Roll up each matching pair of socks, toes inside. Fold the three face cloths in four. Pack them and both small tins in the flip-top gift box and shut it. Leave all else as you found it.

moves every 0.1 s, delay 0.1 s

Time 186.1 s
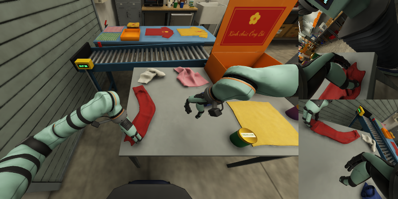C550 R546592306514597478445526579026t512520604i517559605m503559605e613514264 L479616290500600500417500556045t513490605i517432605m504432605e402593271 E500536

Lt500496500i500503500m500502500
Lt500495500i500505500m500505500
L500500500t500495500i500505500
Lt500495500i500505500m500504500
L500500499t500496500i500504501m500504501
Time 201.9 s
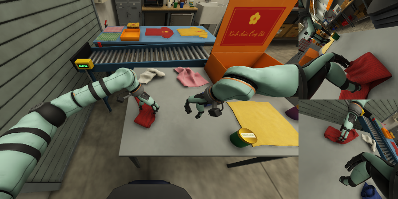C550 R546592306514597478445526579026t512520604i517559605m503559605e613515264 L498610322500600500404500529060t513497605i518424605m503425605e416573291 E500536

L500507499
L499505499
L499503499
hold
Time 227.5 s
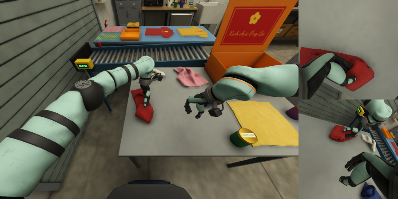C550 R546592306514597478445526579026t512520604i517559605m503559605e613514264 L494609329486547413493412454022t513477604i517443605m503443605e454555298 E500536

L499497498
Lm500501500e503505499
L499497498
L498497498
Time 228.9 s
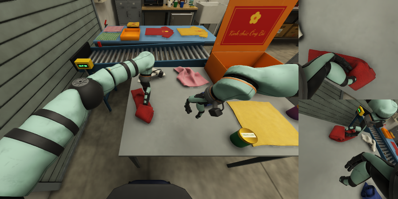C550 R546592305514597478445526579026t512520604i517559605m503559605e613514264 L495606332486551415492414449020t512477604i518445605m503444605e454553298 E500536

L499485505512499498500
L500486503511499498500
L500489501511500498500
L499492500511501498500
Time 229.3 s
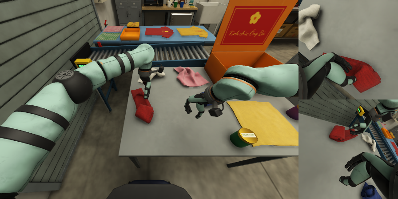C550 R546592305514597478445526579026t512520604i517559605m503559605e613514264 L496600336488567427490426434020t512477604i518445605m503444605e446548299 E500536

L499494497511502497500
L498495492511503497500
L498496487511504497500
L499496485511504497500
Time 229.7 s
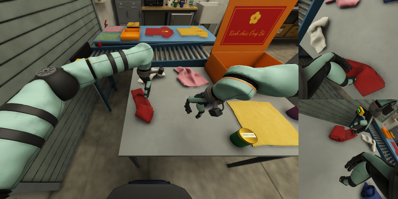C550 R546592305514597478445526579026t512520604i517559605m503559605e613514264 L495598336489578438486437423020t512477604i518445605m503444605e436546299 E500536

L499496482511504497500
L498497479511504498500
L498497479511504498500
L499497480511505497500
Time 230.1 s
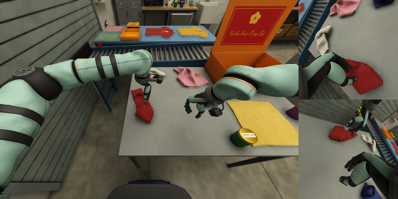C550 R546592305514597478445526579026t512520604i517559605m503559605e613514264 L495597329489589456478455414020t512477604i518445605m503444605e426545298 E500536

L499497482511504496500
L498498484511504496500
L497500486510504497500
L497501488510504497500
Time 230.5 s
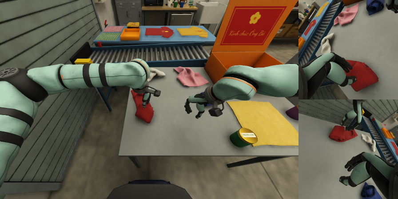C550 R546592305514597478445526579026t512520604i517559605m503559605e613514264 L495597322492596473470472409020t512477604i518445605m503444605e418545296 E500536

L497502490511504496500
L496503490512504495500
L495504490512504495500
L494505491512504495500
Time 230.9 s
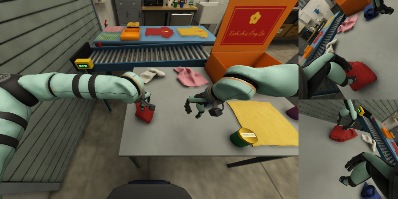C550 R546592306514597478445526579026t512520604i517559605m503559605e613514264 L494598319495599488464487407020t512477604i518445605m503444605e412548294 E500536

L495505492511504495500
L495505493509504496500
L496504493507503497500
L497502495506502498500
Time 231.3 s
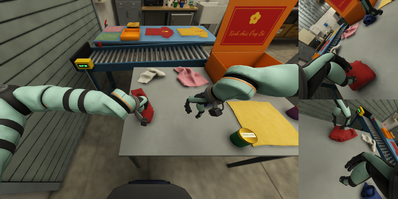C550 R546592306514597478445526579026t512520604i517559605m503559605e613514264 L492601316503600506458506409020t512477604i518445605m503444605e406554291 E500536

L499500497
hold
L500499499500500499500
hold
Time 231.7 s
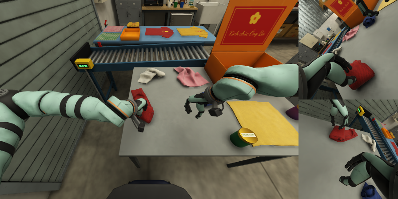C550 R546592306514597478445526579026t512520604i517559605m503559605e613514264 L492602314506599512456514411020t512477604i518445605m503444605e404556289 E500536

L499499499500500500500
hold
L500498499
L500500499t500506500i500494500m500494500
L499503497501500499500t500509500i500491500m500491500
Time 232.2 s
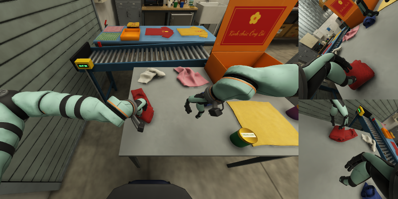C550 R546592306514597478445526579026t512520604i517559605m503559605e613514264 L491602315506599512456514411020t512477604i518445605m503444605e404556289 E500536

L499505496502500499500
L499507496
L499508496501500499500
L499508497502500499500
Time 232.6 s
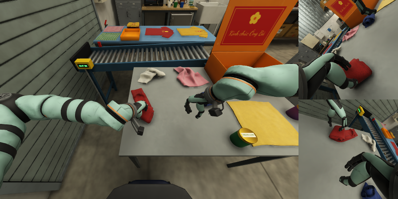C550 R546592306514597478445526579026t512520604i517559605m503559605e613514264 L491605314507599514457516411037t512486604i518436605m503436605e403559288 E500536

L499508498
L499509498
L499510499
L500509500
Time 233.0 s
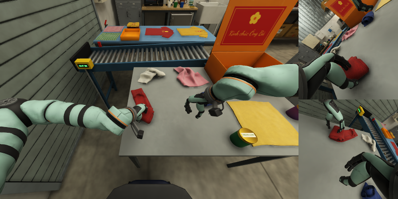C550 R546592306514597478445526579026t512520604i517559605m503559605e613514264 L491610313508598516457517412038t512486604i518436605m503435605e403563287 E500536

L500508499
L500506499
L500504499
hold
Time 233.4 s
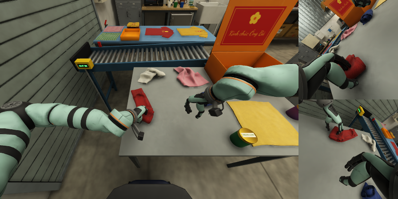C550 R546592306514597478445526579026t512520604i517559605m503559605e613514264 L491613313508598516457517412038t512486604i518436605m503435605e403566287 E500536

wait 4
L500499500m500500501
Li500499500
hold
hold
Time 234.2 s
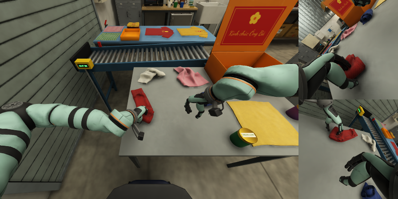C550 R546592306514597478445526579026t512520604i517559605m503559605e613514264 L491614314508598516457517412038t512486604i518435605m503436606e403567287 E500536

Lt500495500i500505500m500506500
L500499500
Li500505500m500506499
Lt500496500i500506500m500506499
Lt500496500i500505500m500506500
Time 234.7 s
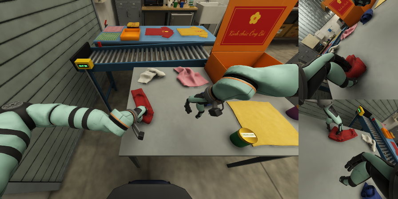C550 R546592306514597478445526579026t512520604i517559605m503559605e613514264 L491614314508598516457517412028t512482604i518440605m503441605e403567287 E500536

Li500506500m500505500
Lt500496500i500506500m500505500
L500500499t500496500i500506500m500506500
Lt500495500i500506500m500506500
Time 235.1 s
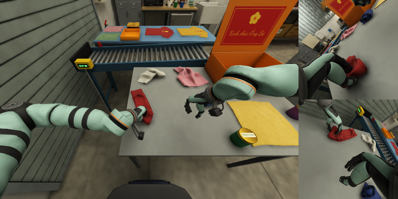C550 R546592306514597478445526579026t512520604i517559605m503559605e613514264 L491614314508598516457518412018t512478604i518447606m503447606e403567287 E500536

Lt500495500i500507500m500506500
Lt500495500i500507499m500507499
Lt500494500i500508499m500507499
Lt500493500i500508499m500508499
